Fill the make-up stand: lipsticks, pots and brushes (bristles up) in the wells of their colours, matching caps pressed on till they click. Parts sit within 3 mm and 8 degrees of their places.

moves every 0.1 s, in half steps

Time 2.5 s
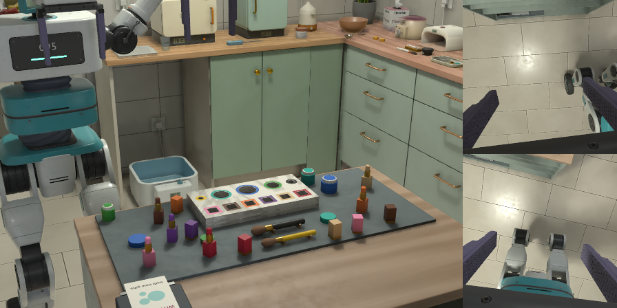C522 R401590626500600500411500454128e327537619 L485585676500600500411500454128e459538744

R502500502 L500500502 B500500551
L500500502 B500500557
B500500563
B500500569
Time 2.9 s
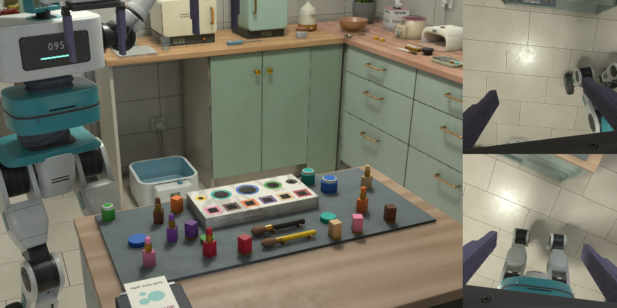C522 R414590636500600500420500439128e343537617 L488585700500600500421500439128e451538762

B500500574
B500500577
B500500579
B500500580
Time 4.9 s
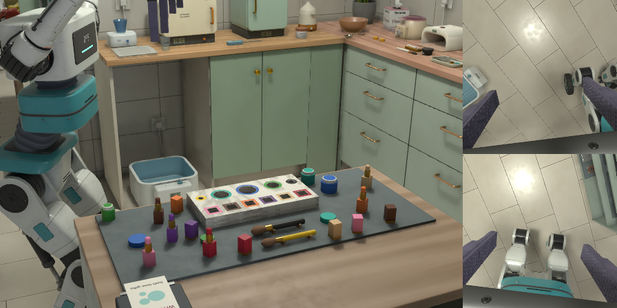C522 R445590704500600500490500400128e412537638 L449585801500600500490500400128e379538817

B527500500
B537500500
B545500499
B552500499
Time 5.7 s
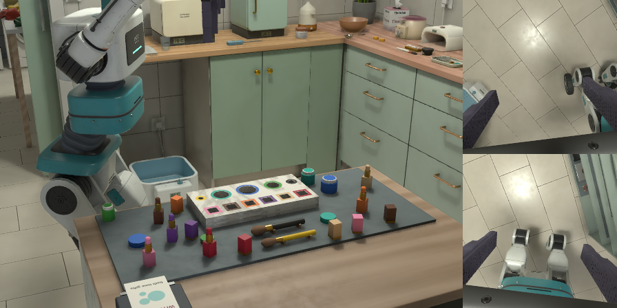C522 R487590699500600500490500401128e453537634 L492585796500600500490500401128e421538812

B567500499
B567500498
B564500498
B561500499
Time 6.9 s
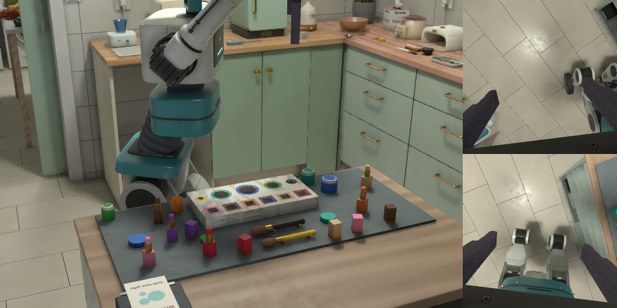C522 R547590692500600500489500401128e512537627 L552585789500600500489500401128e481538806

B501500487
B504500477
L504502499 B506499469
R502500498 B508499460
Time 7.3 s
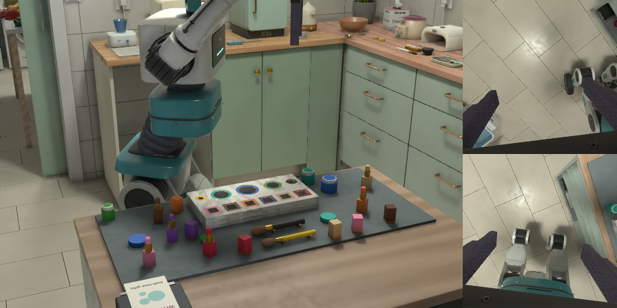C522 R547590686500600500483500402128e508537623 L559585783500600500483500401128e489538804

L500498498 B509500452
R500500498 B510500445
R500500498 B511499439
L500500498 B512499433
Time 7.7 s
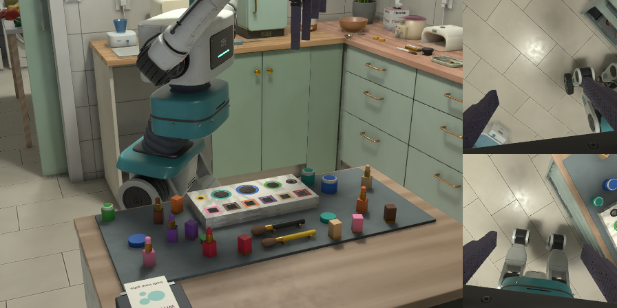C522 R549590670500600500467500406128e500537614 L576585763500600500467500406128e511537795

B512499428
B513499425
L500500500 B514499422
B514499420
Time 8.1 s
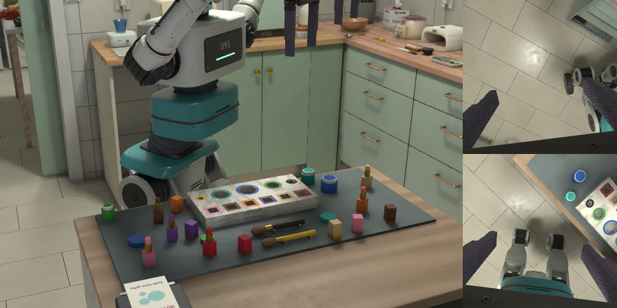C522 R546590647500600500446500416128e486537604 L594585732500600500446500416128e538537778

L500500498 B514499420
B514499420
B514499422
B513499424
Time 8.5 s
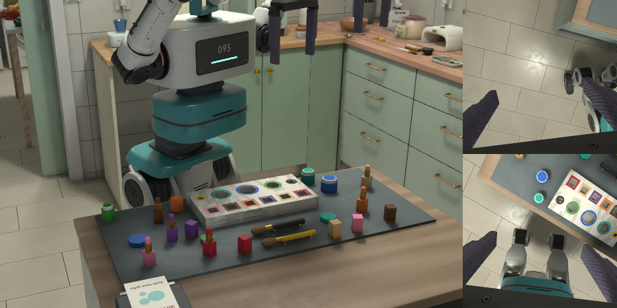C522 R538590624500600500427500432128e469537597 L605585695500600500427500431128e562537753

B512499428
B511500433
B511500439
B510499445
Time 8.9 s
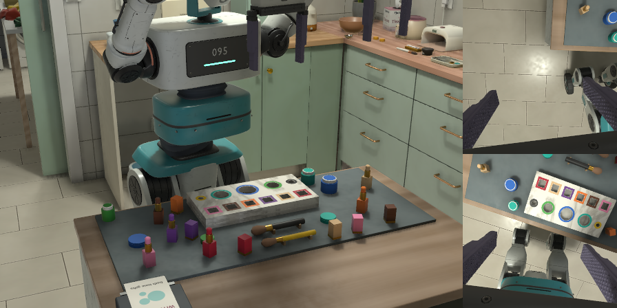C522 R527590607500600500414500448128e454537595 L607585662500600500415500448128e577537728

B508499452
L500500502 B507500460
B506500468
B504500477
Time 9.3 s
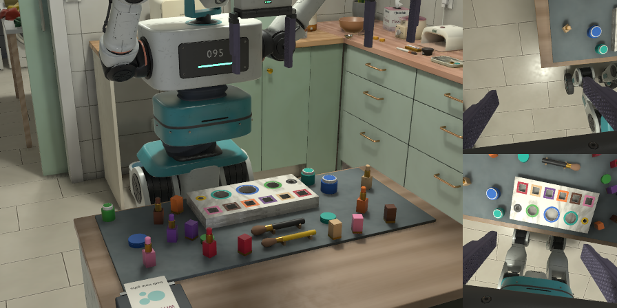C522 R518590598500600500409500460128e444537595 L605585642500600500409500459128e583537711

R502500500 B502500486
L500498504
hold
hold
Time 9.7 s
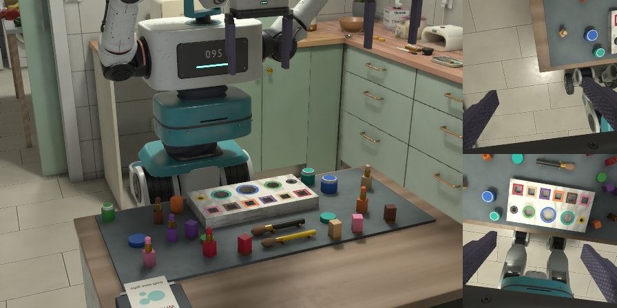C522 R516590596500600500408500462128e442537595 L604585639500600500408500461128e584538708

hold
hold
hold
L504504500498498502500
L508510501494494501500
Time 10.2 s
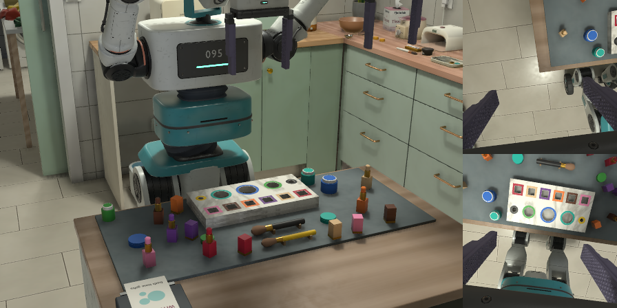C522 R516590596500600500408500462128e443537595 L604585639500600499408499461128e585538709

L512518499492490503500
L514522500489486505500
L517530496485484508500
L517538492481482510500
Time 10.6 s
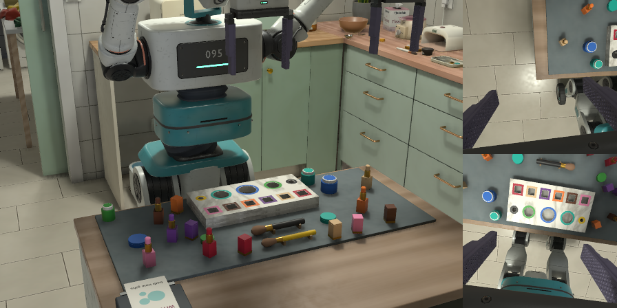C522 R516590596500600500408500462128e443537595 L607590639496599491412492453128e588543714

L518546488478480513500
L513552479478478515500
L504556468476478517500
L493558457475478521500
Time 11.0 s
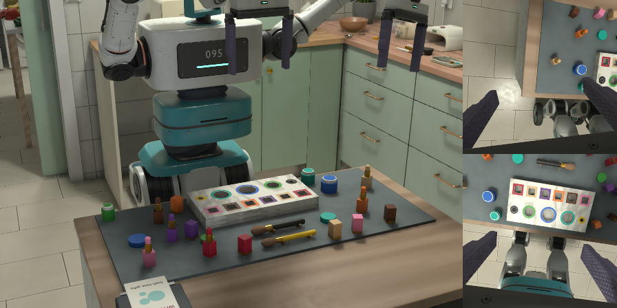C522 R516590596500600500408500462128e442537595 L610601634488595472423473442128e594556721

L481558445473480525500e534584518
L466556433472482529500e535592508
L453552428474490529500e535598496
L448550435479502522500e530590488
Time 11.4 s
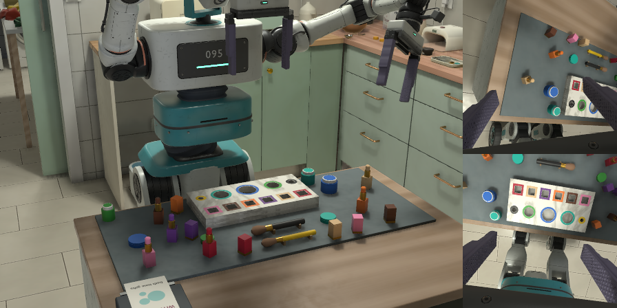C522 R516590596500600500408500462128e443537595 L603614620473584452439447441128e602576723

L453548456485516508500e525578479
L466550480492528497500e521564476
L475552493498538488500e516550470
L476552497500542484500e515542464
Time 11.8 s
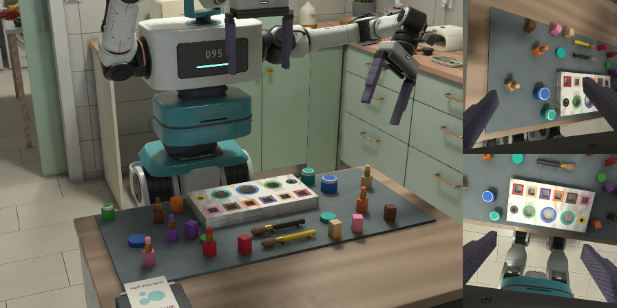C522 R516590596500600500408500462128e443537595 L594625614464580452429443458128e607590718

L472552497500544482500e515538460
Re500498498 L471546492500548480500e514526453
Re500502498 L473540493503550478500e513514447
L473536491503554474500e515508441
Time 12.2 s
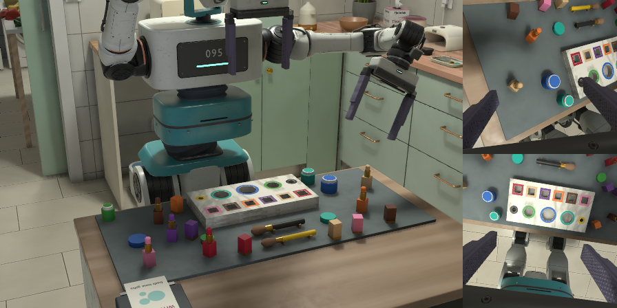C522 R516590596500600500408500462128e442537595 L588635613461586466412455486128e610597708

L477530491503550474500e511504443
L485524494503546474500e508496449
L491518495503546474500e506488450
L495514495505544472500e506482452
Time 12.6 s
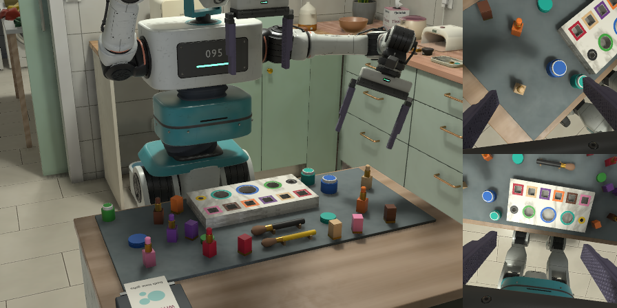C522 R516590596500600500408500462128e443537595 L584640611469593482406473520128e611596696

Re500502500 L500510496505540474500e501478456
L506504499505536474500e498476464
L510500499507532477500e498476466
L510498499507528479500e498476469
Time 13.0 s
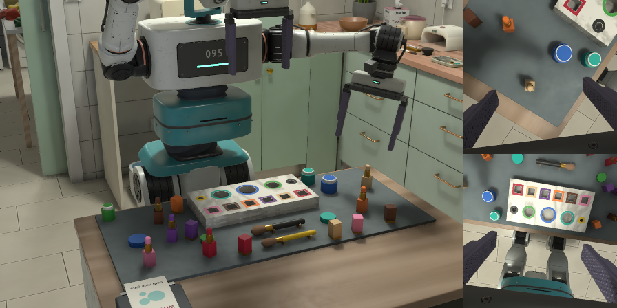C522 R516590596500600500408500462128e443537595 L585642610484599493412489546128e611591687

L512496499506524481500e497476475
L514494500506520483500e497474479
L512494501506516487500e498484486
L510496501503512490500e498490488
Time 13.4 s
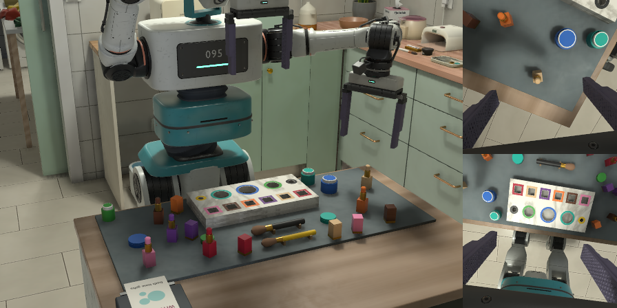C522 R516590596500600500408500462128e443537595 L588640610497600499420498559128e611586682

L506498501503508492500e499492494
hold
hold
hold
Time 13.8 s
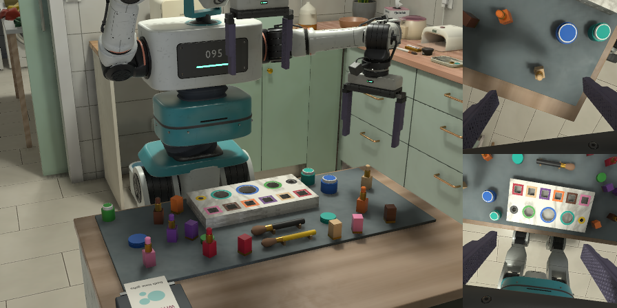C522 R516590596500600500408500462128e443537595 L589640611500600500422500562128e611585681

R497508492500504500460 L502508500500500500460
R492518481500510500460 L502520500500500500460
R485532462500518500460 L500538500500500500460
R478546447500526500460 L500550500
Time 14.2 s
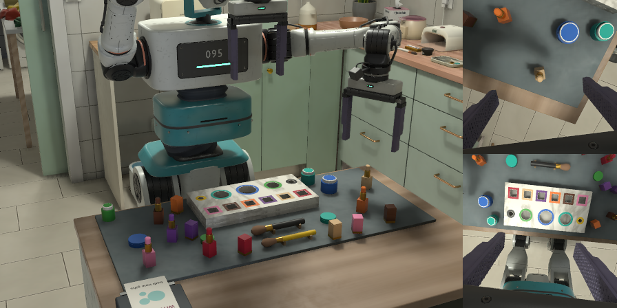C522 R515594592500600500405500469094e440539593 L589645611500600500422500562126e611586682

R472558434500532500460 L500550500498498500460
R469564426500534500465e467518474 L502544500498498500460
R469564424500536500500 L500530500500500500460
R469564426500536500500 L500518500500500500475
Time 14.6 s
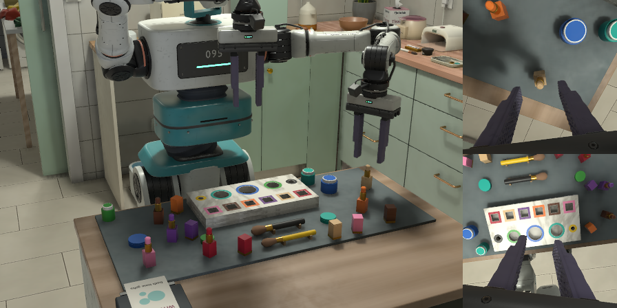C522 R508607576500600500400500494041e434543587 L589654611500600500421500562047e611589683

R467566423500536500500
R467566423498538500500 L500502500
R469566424498538500500
R469566426498536500500e488526480
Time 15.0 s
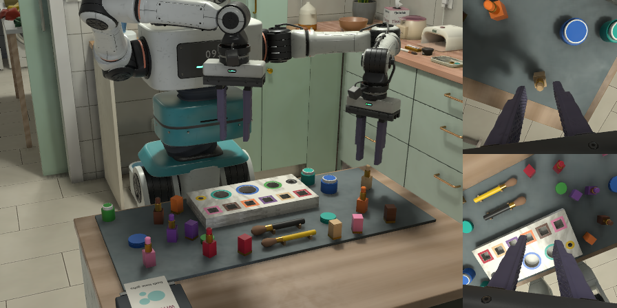C522 R501622560500600500403500523041e429550580 L589655611500600500421500562041e611590683

R469566426500536500500
R469564426500536500500
R469566424498536500500
R469568426498534500500
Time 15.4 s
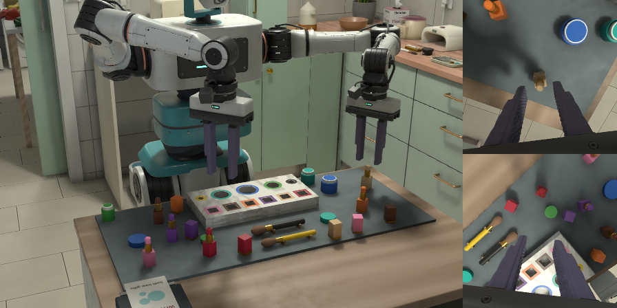C522 R494637543500600500413500549041e427558576 L589655611500600500421500562041e611590683

R472564432498532500500
R475560440498530500500e501548478
R482554453498522500500
R486546466500516500500
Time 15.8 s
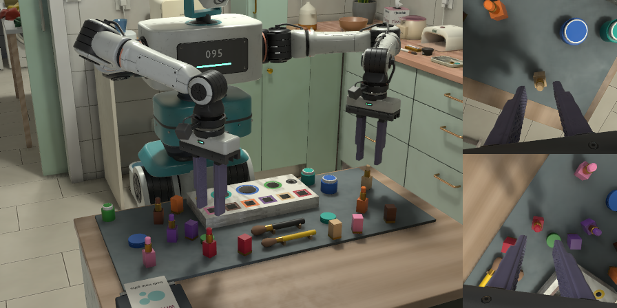C522 R488650530500600500425500566041e427568571 L589655611500600500421500562041e611590683

R492532483
R499520496
R500508500498500500500
R500502500
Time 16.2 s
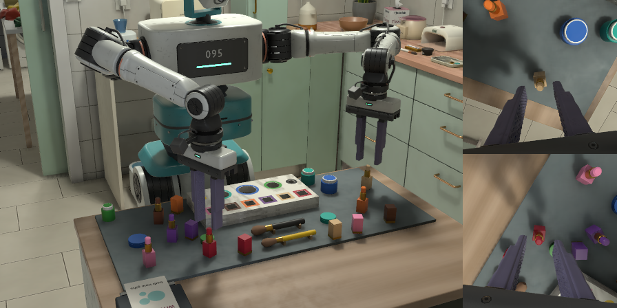C522 R487655528500600500428500569041e428571570 L589655611500600500421500562041e611590683

hold
hold
R502508500
R502518498500498500500
R500530498
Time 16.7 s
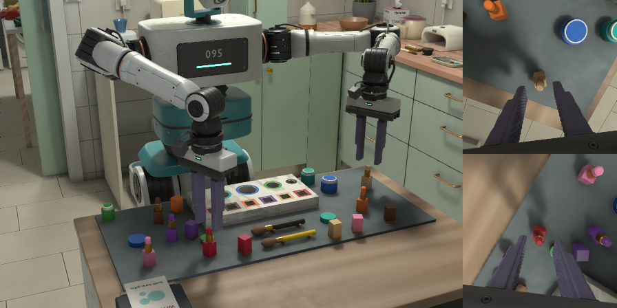C522 R488657528500600500427500569041e428572570 L589655611500600500421500562041e611590683

R500540498500498500500
R500544500
R500542500
R500532500
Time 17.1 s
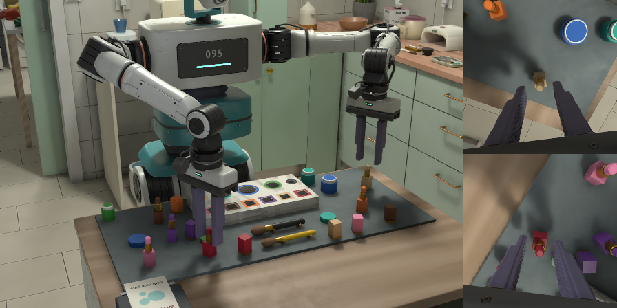C522 R487666527500600500427500568041e429576569 L589655611500600500421500562041e611590683

R500522500
R502510500
hold
hold
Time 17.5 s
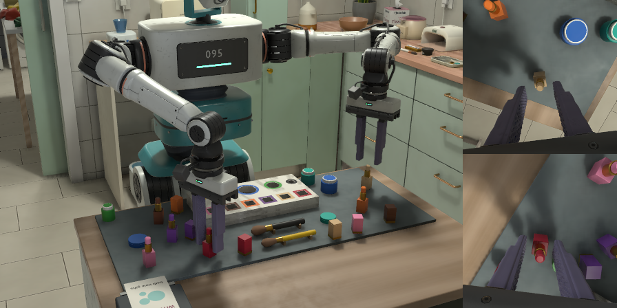C522 R488669527500600500427500568041e429578569 L589655611500600500421500562041e611590683

R500500500500500500474
hold
hold
hold
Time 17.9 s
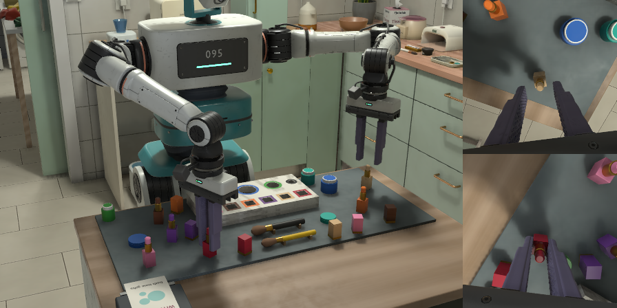C522 R488669527500600500427500568021e429578569 L589655611500600500421500562041e611590683

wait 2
R500498502
R502488502500500500490
R505476507
R521464525500506500500
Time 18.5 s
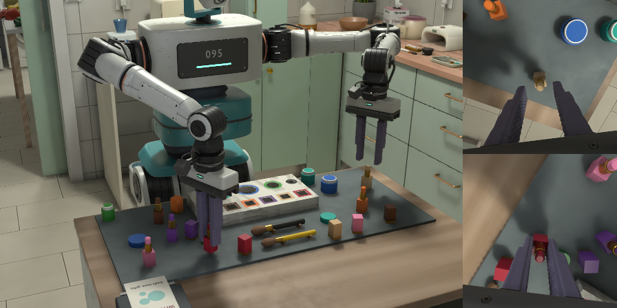C522 R489665529500600500427500569021e429576569 L589655611500600500421500562041e611590683

R541458543500510500500
R557464561500512500500e531464514
R566474571502514500500
R571482575502516500500
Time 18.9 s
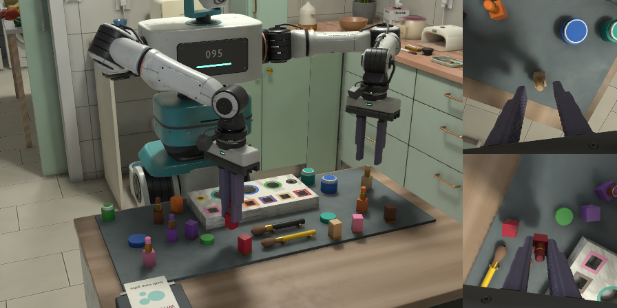C522 R502658543500600500434500576021e435569572 L589655611500600500421500562041e611590683

R573486578500516500500
R573490580500516500500
R573494580500516500500
R571494577500516498500e559486528
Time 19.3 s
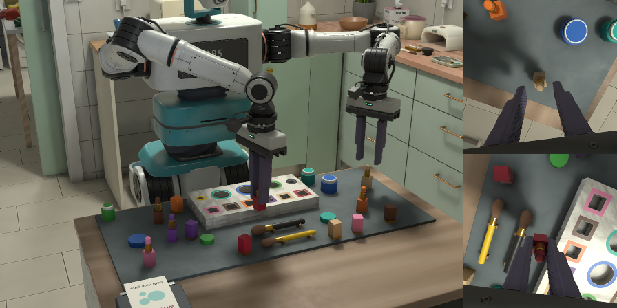C522 R518657560499600500444500583021e447566576 L589655611500600500421500562041e611590683

R571494577500516498500e561486532
R571496577500516500500
R573498578500516500500
R569500573500516498500
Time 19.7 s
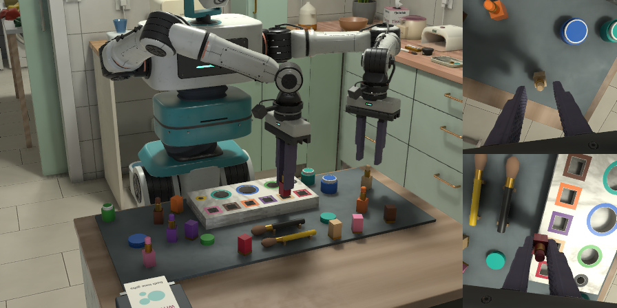C522 R534656577499600500455500589021e461565584 L589655611500600500421500562041e611590683

R562502566500514498500
R550508555500512498500
R537514541500508500500
R520518521e517522506
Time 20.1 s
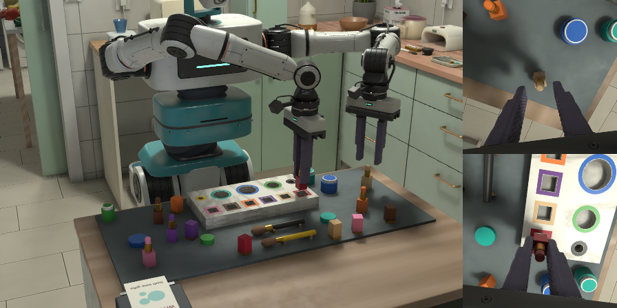C522 R544658588499600500462500593021e472567590 L589655611500600500421500562041e611590683

R507516507e503520494
R500510500502500498500
hold
hold
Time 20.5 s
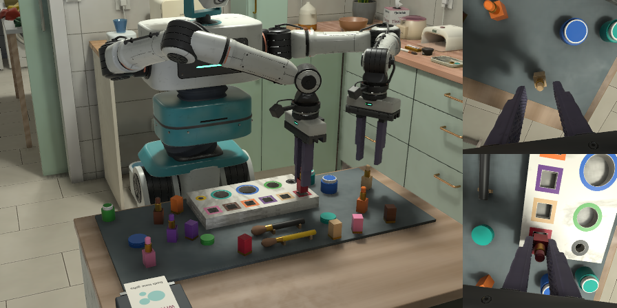C522 R544660588500600500462500593021e472570589 L589655611500600500421500562041e611590683

hold
R500504498 L500508500
R500506498 L500518500
R500510500 L500530500
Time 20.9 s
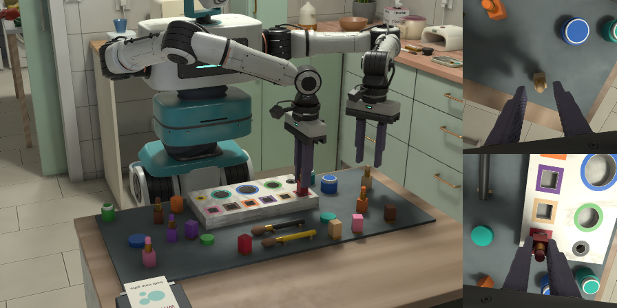C522 R544661588500600500462500593021e472571589 L589658611500600500421500562041e611590683

R500512500 L500540500
R500516500 L500544500e500506500
R500520500 L500542498
R500520500 L500532498
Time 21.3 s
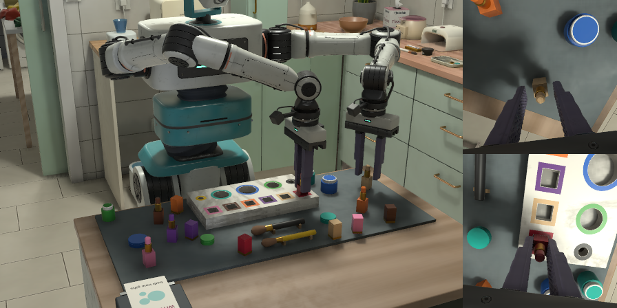C522 R544664588500600501462499593021e473572589 L589667611500600500421500562041e611592682

R500516500e500514496 L500522500
R500510500e499510496 L500510500
Re498504498
R500504500500500500500
hold
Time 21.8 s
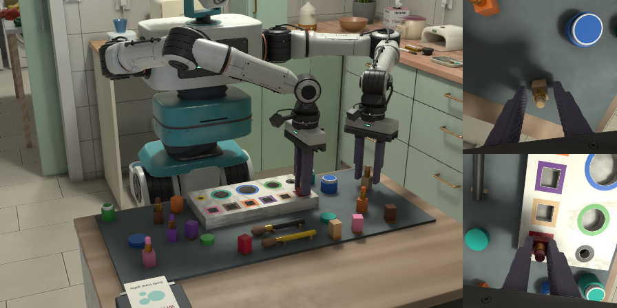C522 R544666588500600500463500593021e473574589 L589669611500600500421501562041e611593682

R500504500500500500512 L500500500500500502474
hold
L500500500500500500500
hold
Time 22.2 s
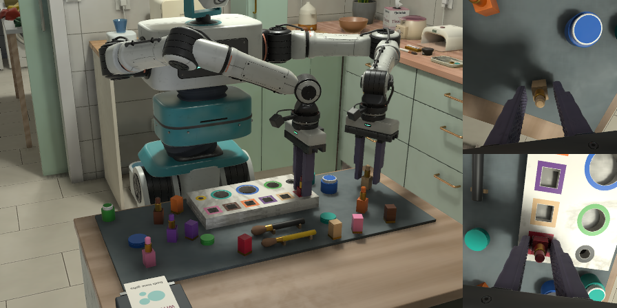C522 R544666588500600500463500593033e473574589 L589669611500600499421500562041e611593682

hold
hold
R500498500 L500498500
R500488498 L500488500
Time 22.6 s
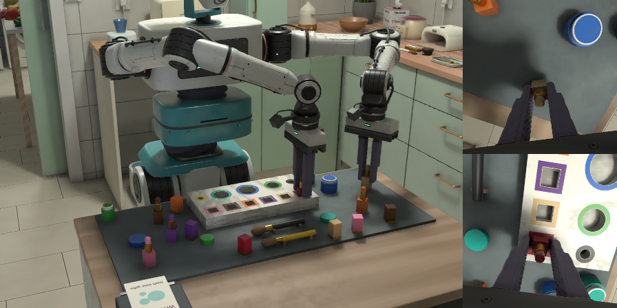C522 R544666588500600500463500593033e473574588 L589668611500600500421500562021e611593682

R500474500 L498474500500500500490
R500454500 L492450497500502500500
R496440500500500500508 L481428490500506500500
R481444490500504500500 L462420481500510500500
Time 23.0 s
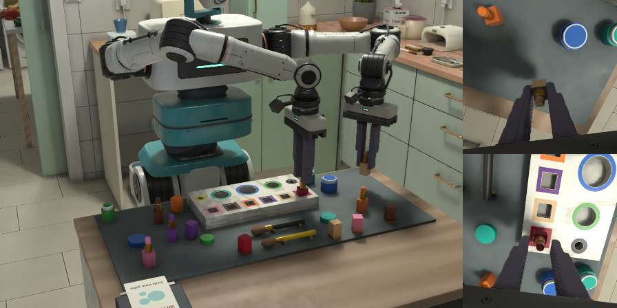C522 R543655587500600500463500593033e471570589 L586656609500600499423500564021e611591682

R462458479500506500500 L443426473502514500500e490466450
R438476464500510500500 L424442462502520500500
R419490454500514500500 L413460455500524500500
R410498446502516502500 L407478454500524500500
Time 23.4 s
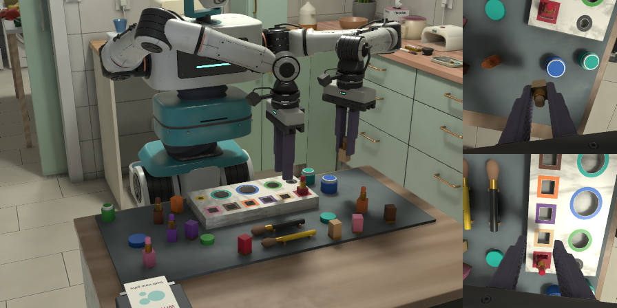C522 R528651579501600500471501596041e458563583 L569645601500600500434500575021e608584668

R410500448502516502500 L407488454500524500500
R410500448500516500500 L405496452500524502500e460486418
R408498448500516500500 L403500452500526502500e454486420
R408498448500516502500 L405502454498526500500e449490423
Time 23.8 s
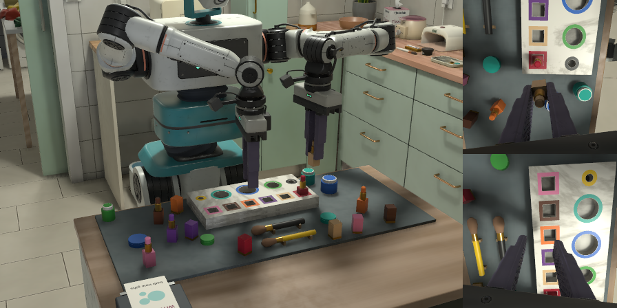C522 R508650568501600500483500599041e439560577 L548644590500600501450500586021e598581649

R410498448500516502500 L411510455498524500500
R410498448500514502500e424494495 L428532463498518502500
R410498446500514502500e424496499 L447552473500514502500
R410500448500516500500e425500501 L471558486
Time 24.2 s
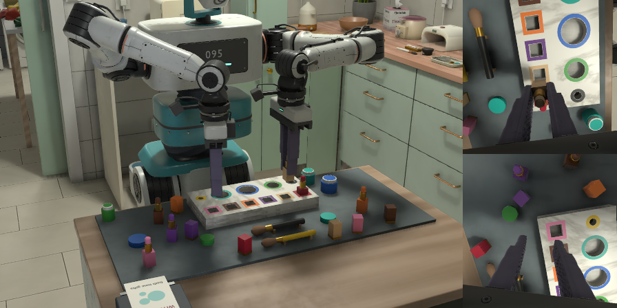C522 R488650556500600500495500600041e422558575 L534652583500600501462499592021e588584636

R410502448502516500500e422518496 L489554493498504500500
R415504451500514502500e426530495 L496538498
R423508456500512502500 L498524500
R438512466500510502500e452526500
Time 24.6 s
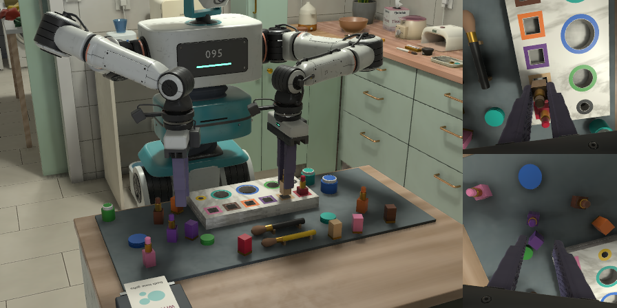C522 R470651546501600500505500600041e405563575 L533659583500600500463500593021e587588635

R455516474500508502500e466528498
R476518485e482520498
R493518495500502500500 L502500500
hold
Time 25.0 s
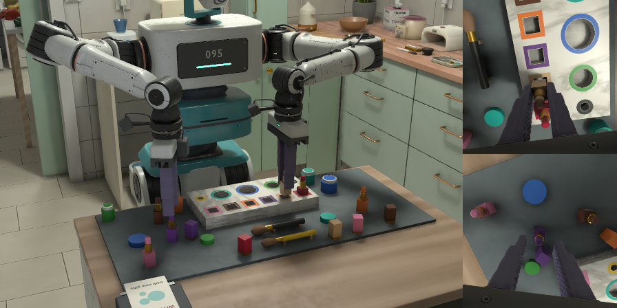C522 R466655543500600500508500600041e400568575 L533659583500600499462500593021e588588635

L500500500
R500500500
hold
R500502500
R500508500 L498504502
R502518500 L498506502
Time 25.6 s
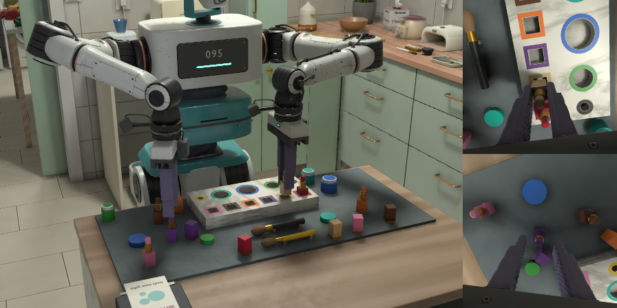C522 R466656543500600500508500600041e400568575 L533660583500600500462500593021e588588635

R502530500 L498510502
R500538498 L500512500
R500542498 L500516500
R500542500 L500520500
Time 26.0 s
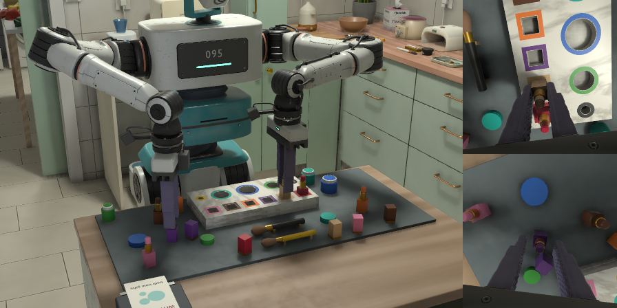C522 R466664543500600500508500600041e402571573 L533662583500600500462500593021e588590634

R500534500 L500520500
R500522500 L500516500
R500510500 L500510500
hold
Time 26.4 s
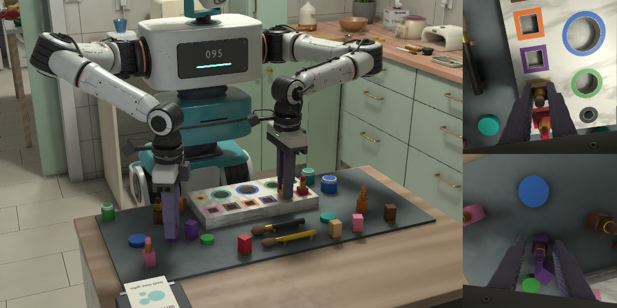C522 R466669543500600500508500600041e402574572 L533666583500600500462500593021e587592634

hold
R500500500500500500474 L500500500500500500512
hold
hold
hold
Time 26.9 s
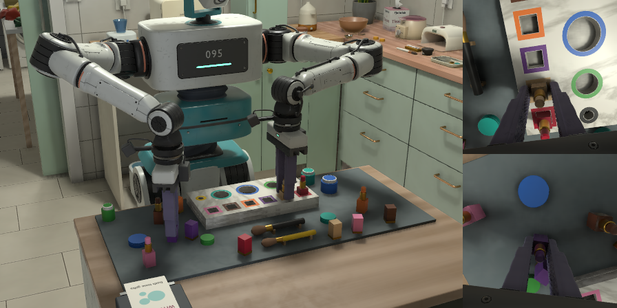C522 R466669543500600500508500600021e402574572 L533666583500600500462500593033e587592634

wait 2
R500498500 L500498500
R500488500500500500490 L500490500
R500474500 L500476500
R500454500 L500454500
